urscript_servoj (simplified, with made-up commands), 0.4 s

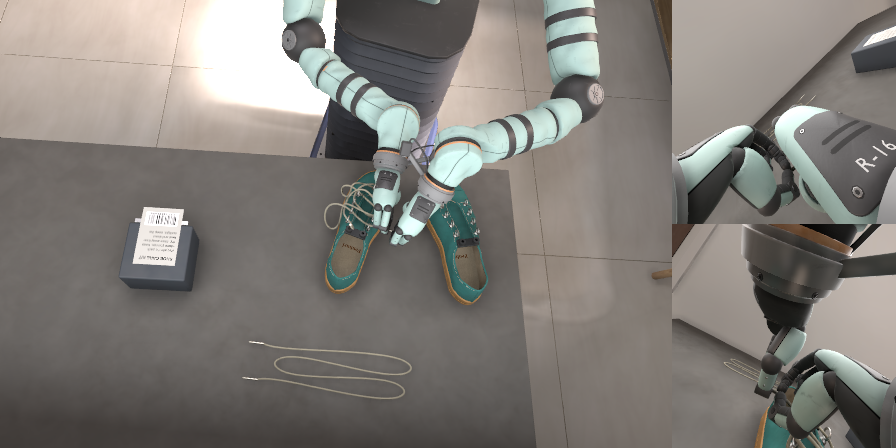R joints 54 0 -44 73 -6 -74 102, 623 88 98, 56 20 -81, 83 -17 53, 0, tips 15 31 90, 17 43 92, 6 37 54. L joints 59 38 -45 87 60 -74 72, 623 108 98, 7 -21 -98, -99 8 -8, 0, tips 14 -30 91, 16 -43 92, 5 -37 53. Torso joints 252. Base. Camera 1020 49 1014, -39 -5 -92, -28 96 6
right: servoj([0.9432, 0.0034, -0.7738, 1.2658, -0.1127, -1.2897, 1.7757])
right: rq_move(255)
right: set_thumb([0.015, 0.031, 0.090])
right: set_index([0.017, 0.043, 0.092])
right: set_middle([0.006, 0.037, 0.054])
left: servoj([1.0311, 0.6662, -0.7843, 1.5175, 1.0463, -1.2898, 1.2642])
left: rq_move(255)
left: set_thumb([0.014, -0.030, 0.091])
left: set_index([0.016, -0.043, 0.092])
left: set_middle([0.005, -0.037, 0.053])
set_torso([0.252])
set_base([0.000, 0.000, 0.0000])

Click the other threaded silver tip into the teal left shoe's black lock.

right: servoj([0.9456, 0.0021, -0.7720, 1.2654, -0.1108, -1.2910, 1.7737])
right: rq_move(254)
right: set_thumb([0.015, 0.035, 0.089])
right: set_index([0.017, 0.039, 0.090])
left: servoj([1.0039, 0.7413, -0.7351, 1.5440, 1.1166, -1.2415, 1.2012])
left: rq_move(227)
left: set_thumb([0.014, -0.024, 0.091])
left: set_index([0.014, -0.053, 0.092])
left: set_middle([0.005, -0.036, 0.059])
set_base([0.000, 0.000, -0.0001])
